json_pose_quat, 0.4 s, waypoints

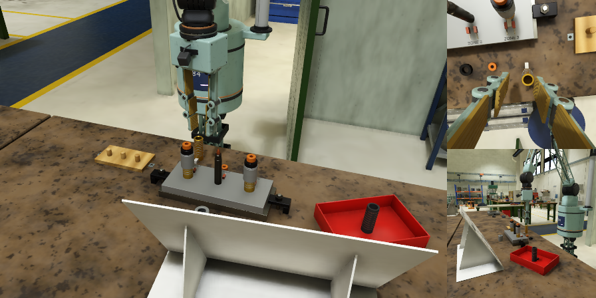R 647 213 121, 1 2 -100, -25 -97 -2, 46. Camera 1493 550 624, -80 -26 -54, -32 95 1
{"arm": {"position": [0.647, 0.213, 0.121], "rotation": [0.011, -0.992, 0.126, -0.004], "gripper": 0.046}}

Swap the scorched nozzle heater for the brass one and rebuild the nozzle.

{"arm": {"position": [0.644, 0.201, 0.117], "rotation": [0.001, -0.992, 0.125, -0.001]}}
